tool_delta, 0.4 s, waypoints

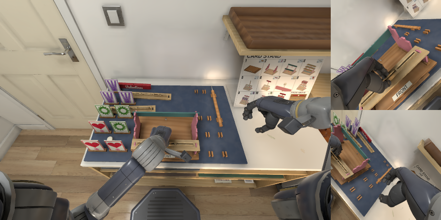R 290 402 235, 0 100 -1, -29 1 96, 36, tips 15 22 124, 24 72 125, 6 72 125, -10 40 66, -21 39 60. L 0 581 238, 2 100 4, -24 4 -97, 7, tips 15 -34 124, 20 -58 126, 4 -55 125, -13 -52 122, -27 -51 109. Base. Head 0 54. Camera 682, 0 81 58, 100 0 0

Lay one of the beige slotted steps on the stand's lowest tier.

R500500500500500500501t500500500i500500500m500500500r500500501l500500501 L500500501500500500512t500507500i500492500m500492500r500493500l500492500 B500500500
